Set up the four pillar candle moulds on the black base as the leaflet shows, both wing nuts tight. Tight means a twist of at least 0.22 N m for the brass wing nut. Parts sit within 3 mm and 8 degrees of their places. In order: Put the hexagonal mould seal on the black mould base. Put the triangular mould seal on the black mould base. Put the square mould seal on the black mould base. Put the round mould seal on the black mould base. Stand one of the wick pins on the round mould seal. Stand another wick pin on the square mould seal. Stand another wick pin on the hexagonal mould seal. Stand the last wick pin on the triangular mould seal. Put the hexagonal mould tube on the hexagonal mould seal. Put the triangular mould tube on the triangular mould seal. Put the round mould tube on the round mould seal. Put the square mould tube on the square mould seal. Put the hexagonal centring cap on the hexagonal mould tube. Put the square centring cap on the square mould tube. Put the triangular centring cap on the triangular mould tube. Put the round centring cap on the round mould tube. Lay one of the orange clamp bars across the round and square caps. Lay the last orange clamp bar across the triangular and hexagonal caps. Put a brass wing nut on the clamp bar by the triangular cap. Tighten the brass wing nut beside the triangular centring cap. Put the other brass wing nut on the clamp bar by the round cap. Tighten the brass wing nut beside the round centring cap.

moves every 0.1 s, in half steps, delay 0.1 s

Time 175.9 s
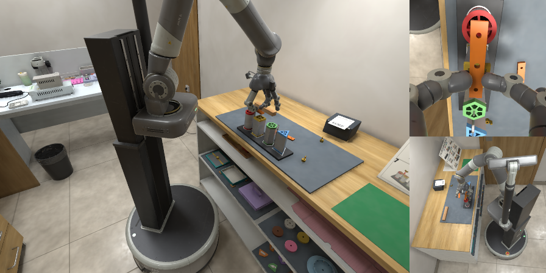C536 R562616465499600500587501549010t500481658i530595676m500515660r470596676e491482445

R500508500
R500506500
R500506500
R500508500
R500510500
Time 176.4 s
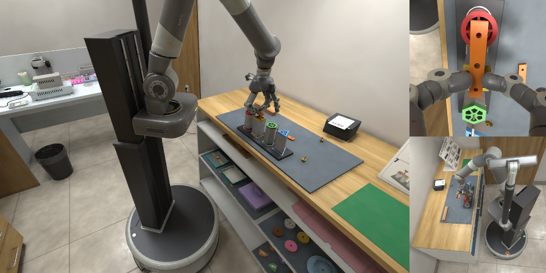C536 R562618466499600500587501549010t500481658i530595676m500515660r470596676e492482445

R500508500
R500508500
R500508500
R500508500
R500506500
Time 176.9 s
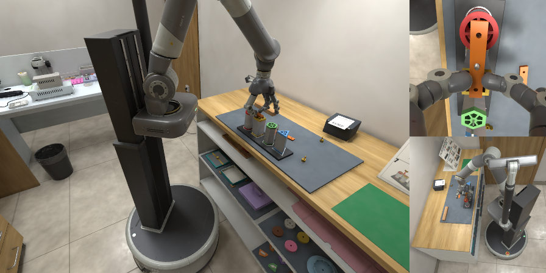C536 R562621466499600500587501549010t500481658i530595676m500515660r470596676e494483445

R500504500
hold
hold
R498500499t500509495m500486493r500499500
R498502499t500504498m500494497
Rt500499500m500501500r500501500
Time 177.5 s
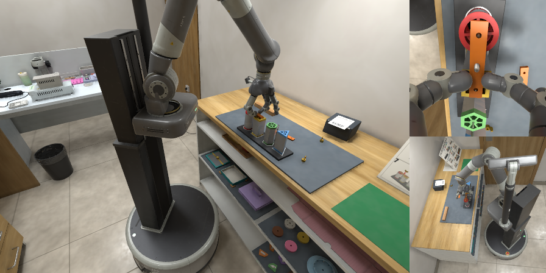C536 R562622466500600500587500549010t500481659i530595676m500514661r470595676e494483445

R500498500t500498500m500502500r500501500
Rt500496500m500504500
R500498500t500494500i500508496m500507500r500508496
Rt500496500i500516491r500517490
Ri500517490r500517490
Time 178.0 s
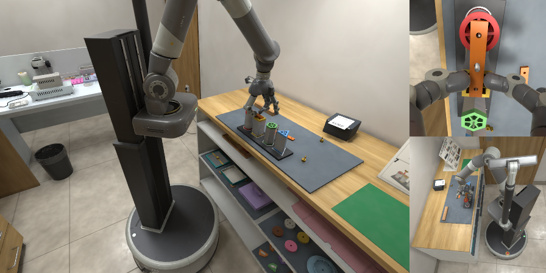C536 R562621466500600500587500549017t500478659i530597675m500518661r470598675e494483445

Ri500516490r500516489
Ri500512491r500513490
R501498498i500510492
R504488498r500506495
R510480498i500504497
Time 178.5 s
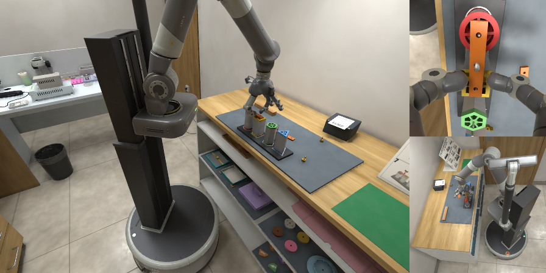C536 R562621466500600500587500549023t500475658i530620660m500522661r470622660e494483445

R525476495500498500500
R545480491500494500500t500501499
R570492486500490500500
R591504480500488500500
R603524477500486500500
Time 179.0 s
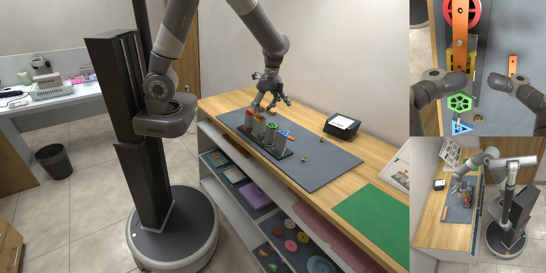C536 R572616464500600500585500553023t500476658i530624657m500522661r470625657e498485444

R603546477501486498500
R589568481500488497500
R570582486500492497500
R546580492500494497500
R526570494
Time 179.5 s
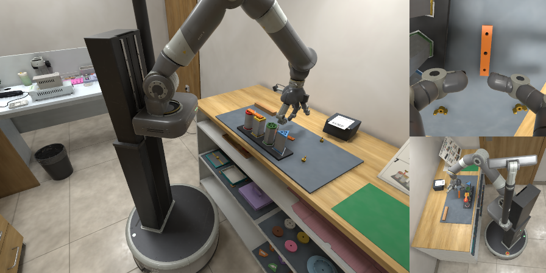C536 R597631458499600500578501562023t500476658i530624657m500522661r470625657e522501441

R510550498
R502530501
R499512502
hold
hold
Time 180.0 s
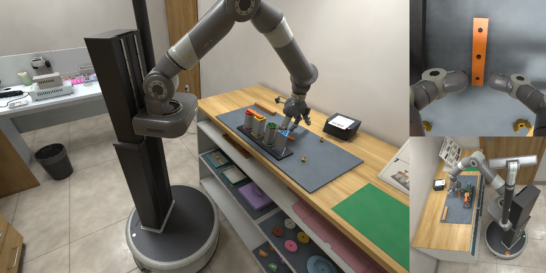C536 R601643457500600500578500563023t500476658i530624657m500522661r470625657e529508441

R499510502
R499520502500498500500
R500524500
R500522500
R500516500
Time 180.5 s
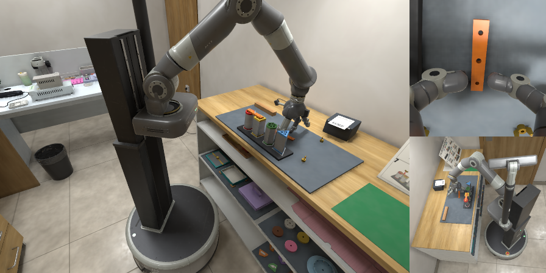C536 R601646458500600500577500564023t500476658i530624657m500522661r470625657e531509441

R500510500
R500506500
hold
hold
hold
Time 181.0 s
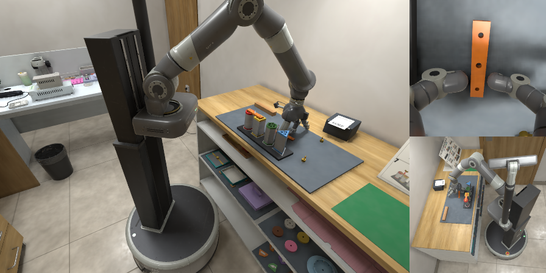C536 R601649458500600500577500564023t500476658i530624657m500522661r470625657e532511441

R500502500t500505500m500494499
R500504500
hold
Rt500503500m500495500
R498498499t500503500m500496500
Rt500503500m500501500
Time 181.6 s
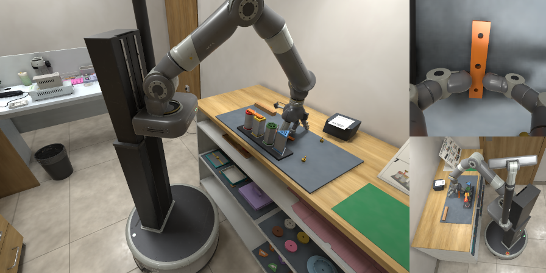C536 R601649458500600500577500564011t500481658i530624657m500515660r470625657e532511441

Rt500501498m500497498
Rt500504497i500497503m500491495r500496503
R500498500t500506496i500493506m500486493r500492507
R500490500t500507495i500491507m500486492r500493506
R500480500t500509495i500492506m500485492r500492506
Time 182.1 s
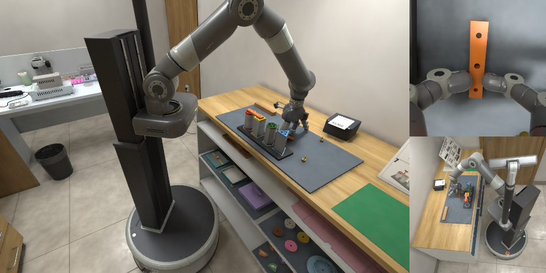C536 R601649457500600500577500564010t500481658i530620661m500515660r470620661e532511441

R500462500i500492506r500492506
R497444497i500492505m500486493r500492506
R489426488500502500500i500492505r500492505
R480416478500506500500i500492505r500495503
R468412460500508500500i500492505
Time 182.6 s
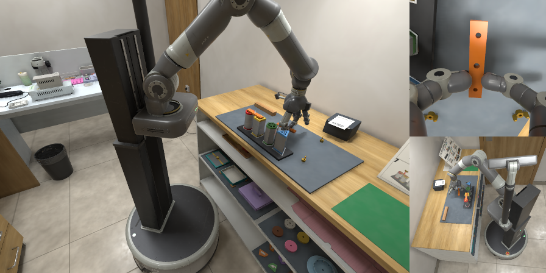C536 R599634456501600500578499563010t500481658i530607670m500514660r470607671e526504440

R456414447500510500500i500493504r500496502
R445426435500514503500
R440440428500514503500r500495503
R446462434500512503500i500498501r500495502
R456480447499510502500
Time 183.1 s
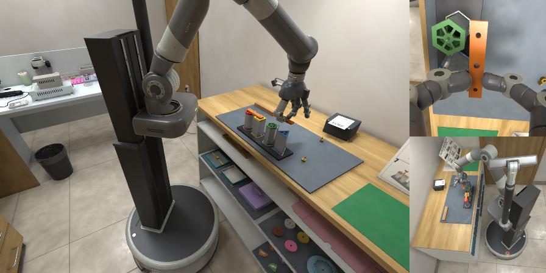C536 R586614440501600500584499554010t500481658i530599675m500514660r470602674e506489436

R470496464499508502500
R483504480t500510494i500498500r500496502
R492506491
Ri500498501
hold
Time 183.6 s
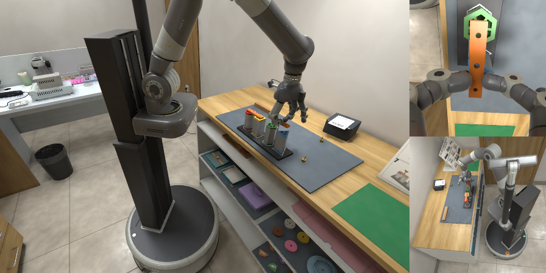C536 R580614433501600500586499550010t500481658i530596675m500514660r470595676e500486434

hold
R502504501500502503500
R503510503499504504500
R503512500
R500510500
R500506500
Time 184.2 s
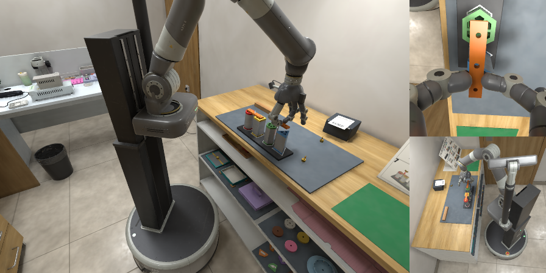C536 R580616433498600499587502549010t500481658i530595676m500514660r470595677e502487434

R500506500
R500506500
R500508500
R500508500
R500510500
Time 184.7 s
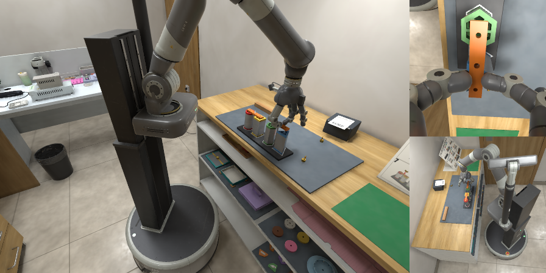C536 R580618433499600499587502549010t500481658i530595676m500514660r470595677e503488434

R500510500
R498508499
R498506499
R500508500
R500508500
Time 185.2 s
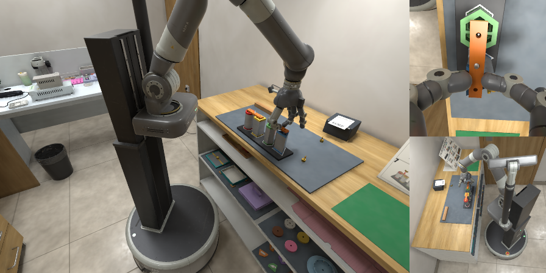C536 R580620433499600499587502549010t500481658i530595676m500514660r470595677e504489434

R500506500
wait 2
R500500500
hold
Rt500507496m500489495
R500502500t500503499m500496499
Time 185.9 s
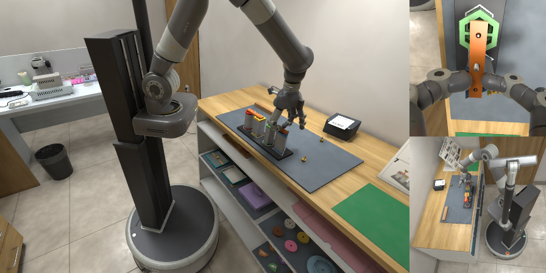C536 R580621433499600499587502549010t500481658i530595676m500514660r470595677e505489434

Rt500499500m500501500
Rt500497500m500502500
R500498500t500496500m500504500
Rt500495500i500510495m500507500r500510495
R500498500i500517491r500517491
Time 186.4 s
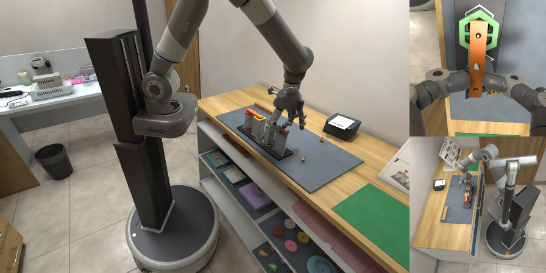C536 R580622433499600499587502549014t500479658i530595676m500516661r470595677e505489434

Ri500517490r500519489
R498498499t500500499i500512491r500515490
Ri500506495r500511492
R500500500i500507494r500508493
R500498500i500507495r500506495
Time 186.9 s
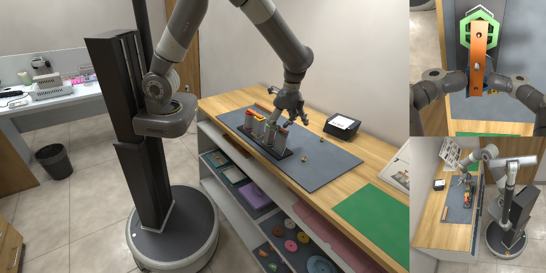C536 R580621433499600499587501549022t500476657i530612667m500522660r470618663e505489434

R500492500i500507494r500505496
R500482500i500505496
R500472500i500508493
R500466500
R500470500
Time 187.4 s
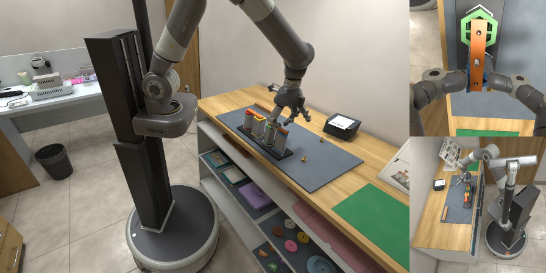C536 R580617433499600499587501549022t500476657i530620661m500522660r470624658e503488434

R500478500
R500488500
hold
hold
hold
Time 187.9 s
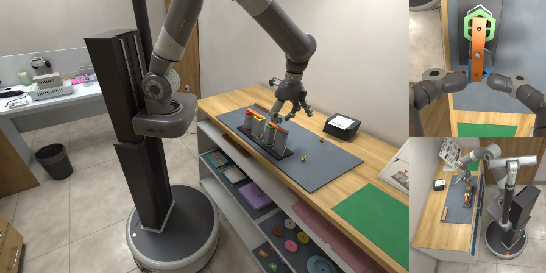C536 R580612433499600499587501549022t500476657i530625657m500522660r470624657e500486434

Rt500497503m500503502
Rt500484514m500517513
Rt500460522m500542520
Rt500444516m500555514
Rt500452505m500548503
Rt500468497
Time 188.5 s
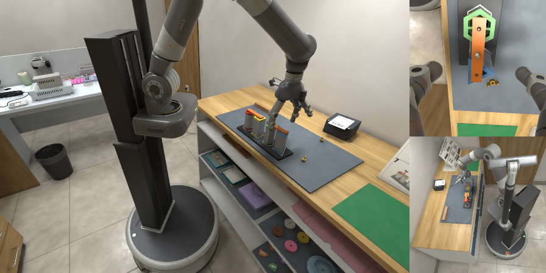C536 R580612433499600499587502549117t500431680i530625657m500571681r470624657e500486434

Rm500512498
Rt500492498
hold
R501498498500502500500t500507499m500491500
R503498497500504500500t500512500m500488500
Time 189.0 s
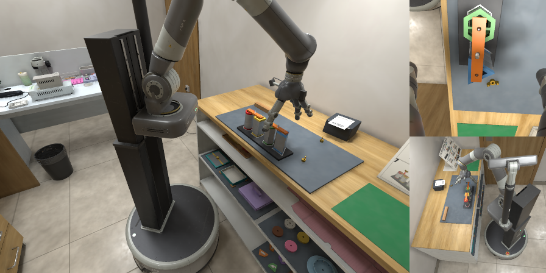C536 R580612433499600499587502549152t500408676i530625657m500590678r470624657e500486434

R505498494500508500500t500510499m500490499
R508498491500514500500t500509499m500490499
R512500489500520500500t500508499m500489499
R514500486500526500500t500507500m500488500
R517500483500528500500t500506500m500487500
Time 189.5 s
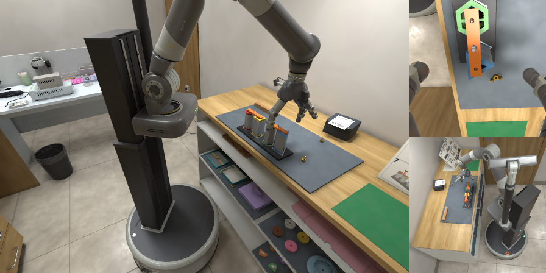C536 R582612431499600499593502536122t500424676i530625657m500570678r470624657e502487434

R515500482500528500500t500507500m500487501
R515500482501528498500t500508499m500487500
R515500482501528498500t500508500m500488500
R515500482500530500500t500509500m500488500
R517500483500530500500t500509500m500488500
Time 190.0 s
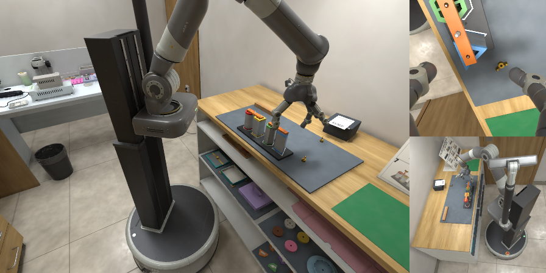C536 R587612426499600500600501509093t500434676i530625657m500550678r470624657e505489433

R517500483498528499500t500510500m500488500
R517500483498528499500t500510500m500488500
R516502484500528500500t500510500m500488500
R515504482500528500500t500510500m500488500
R515510482500528500500t500511500m500488500
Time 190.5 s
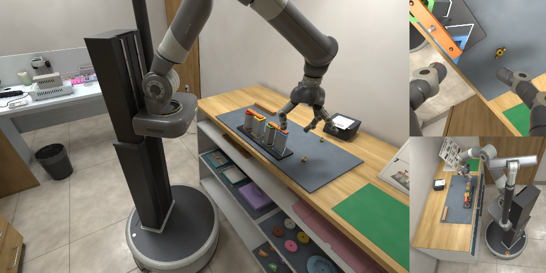C536 R592612421499600500598501481060t500448676i530625657m500532678r470624657e509491433

R515516482498528499500t500512500m500489500
R517524483498528499500t500512500m500494500
R517530483501528498500t500512500m500496500
R515532482501530498500t500513500
R515532482498530499500t500513500m500499500
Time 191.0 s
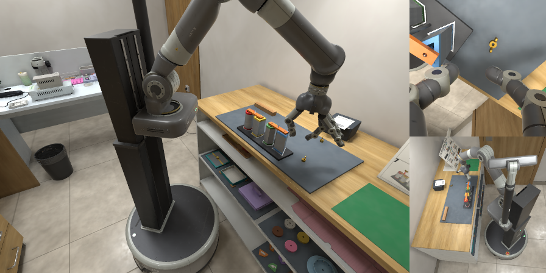C536 R596619416499600501589501454032t500465676i530625657m500520678r470624657e515495432

R516532484498528499500t500502499m500498499
R516534484498526499500t500503498i500498502m500493497r500498501
R513534485500522500500t500504500i500499500m500501500r500500499
R510532488501518498500m500502501r500501499
R506532492500514497500i500501499
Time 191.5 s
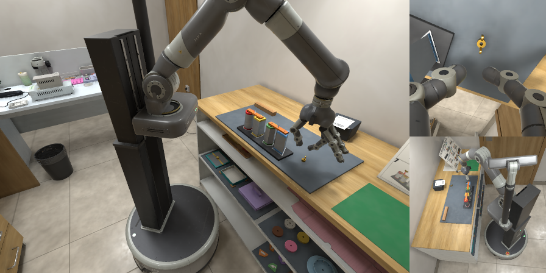C536 R600628412499600500575501433020t500474676i530622659m500517677r470623658e522502432

R504534495498508499500t500501500m500499500
R501530498t500505498i500502498m500492497r500496504
R500526500t500502500i500504496m500501500r500500501
R498520499
R500512500t500500501
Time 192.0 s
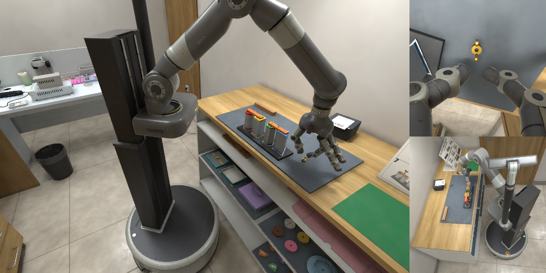C536 R601636411499600500571500430015t500478675i530621661m500516677r470624658e527506431

R500508500i500503497r500501499
Ri500503497
hold
Ri500503497
hold
R499502502i500503497
R499506504i500503497
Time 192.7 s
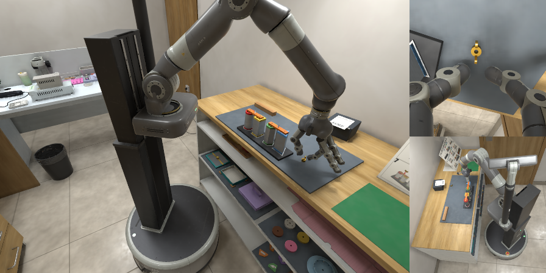C536 R601638411500600500571500430018t500478676i530619662m500519678r470623658e527507431

R499512504i500506495
R500516503
R500520500i500505496
R500522500i500503497
R500522500
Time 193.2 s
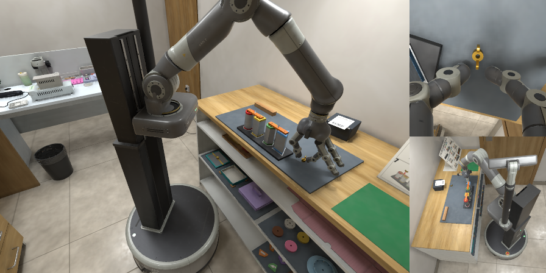C536 R601642411499600500571500430018t500478676i530623658m500519678r470623658e529508431

R500518500
R500510500
R500504500
hold
hold
hold
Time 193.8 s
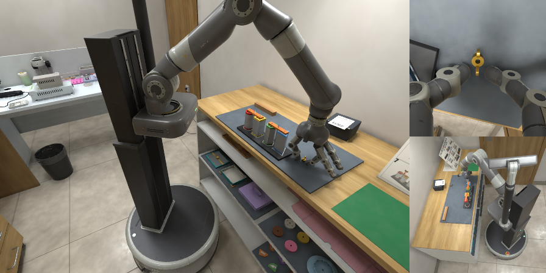C536 R601646411500600500571500430018t500478676i530625657m500519678r470623658e531510431

R500500500t500505500m500496500
R500502500
Rt500506500m500495500
R500504500t500506500m500495500
Rt500506500m500495500
R500502500498500499500t500506500m500495500
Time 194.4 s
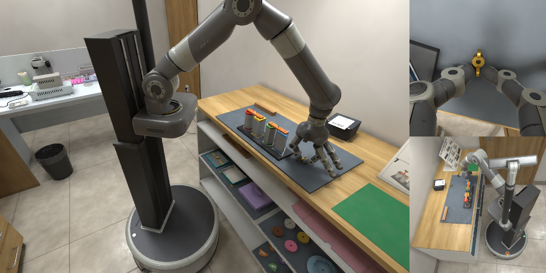C536 R601646412499600500571500430006t500484676i530625657m500513678r470623658e531510431

R501502498t500506500m500495500
Rt500502499m500499499
Rt500504498i500497502m500493497r500500499
Rt500507496i500493506m500488494r500496503
R500500500t500509495i500493506m500485493r500493506
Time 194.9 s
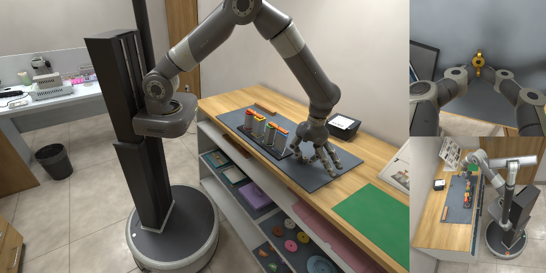C536 R601646412500600500571500430000t500487676i530623658m500511678r470621660e531510431

R498492499500498500500t500509496i500492506r500493505
R499478502500496500500i500492506m500486494r500494504
R496454505500486500500i500492505r500495503
R494434508500470500500i500492505r500492505
R490418512500452500500i500492505r500492505
